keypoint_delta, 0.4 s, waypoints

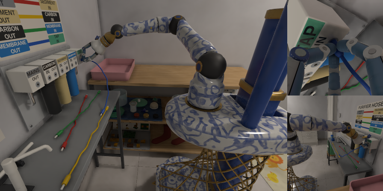R -345 212 875, -81 58 0, 58 81 2, 6, tips 0 -7 144, 12 5 145, -12 5 145. Base. Camera 1226, 0 46 89, 100 -1 0

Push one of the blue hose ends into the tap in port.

R513492499498498494504505496t500499500i501502500m499501500 B500500500
